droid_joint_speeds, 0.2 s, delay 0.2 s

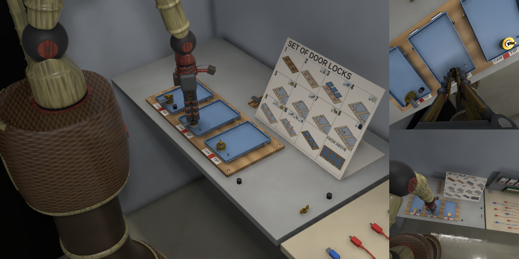R joints -1 15 48 105 0 12 -165, 435 11 891, 0 0 -100, -24 -97 0, 11. Torso joints 353. Base. Camera 86 -1443 1959, 19 77 -61, 95 -31 -10

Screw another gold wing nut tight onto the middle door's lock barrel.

[0.01, -0.02, 0.03, -0.01, 0.05, -0.01, 2.05, 1.00, 0.000, 0.000, 0.000, 0.00]
